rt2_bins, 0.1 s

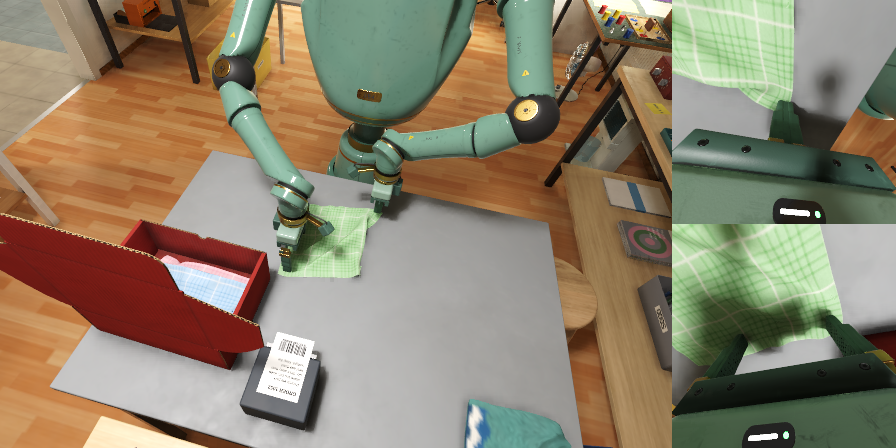R 446 -100 13, 0 0 -100, 100 1 0, 110. L 260 81 18, 1 0 -100, -100 1 -1, 0. Base. Camera 943 77 784, -61 -10 -79, -23 97 6

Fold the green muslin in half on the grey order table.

0 128 128 128 128 128 128 0 130 128 132 128 128 128 255 128 128 128
